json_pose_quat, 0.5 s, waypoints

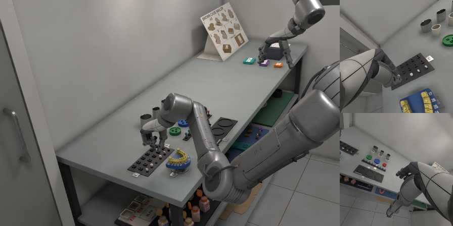R 515 -249 308, 0 0 -100, 100 0 0, 104, tips 9 -10 133, 25 112 135, 7 113 135, -11 113 131. L 726 206 79, 0 0 -100, -96 -28 0, 0, tips 17 -39 134, 17 -61 136, 7 -47 77, -10 -44 69. Base. Camera -137 938 843, 64 -60 -48, -72 -69 -8
{"right": {"position": [0.515, -0.249, 0.308], "rotation": [0.001, -0.707, -0.707, 0.000], "gripper": 0.104, "thumb": [0.009, -0.010, 0.133], "index": [0.025, 0.112, 0.135], "middle": [0.007, 0.113, 0.135], "ring": [-0.011, 0.113, 0.131]}, "left": {"position": [0.726, 0.206, 0.079], "rotation": [0.002, -0.799, 0.601, -0.001], "gripper": 0.000, "thumb": [0.017, -0.039, 0.134], "index": [0.017, -0.061, 0.136], "middle": [0.007, -0.047, 0.077], "ring": [-0.010, -0.044, 0.069]}, "base": [0.000, 0.000, 0.000]}

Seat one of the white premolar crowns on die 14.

{"right": {"rotation": [0.000, -0.707, -0.707, 0.001]}, "left": {"position": [0.678, 0.199, 0.099], "rotation": [-0.002, -0.641, 0.767, 0.000], "thumb": [0.017, -0.042, 0.134], "index": [0.018, -0.059, 0.136]}}
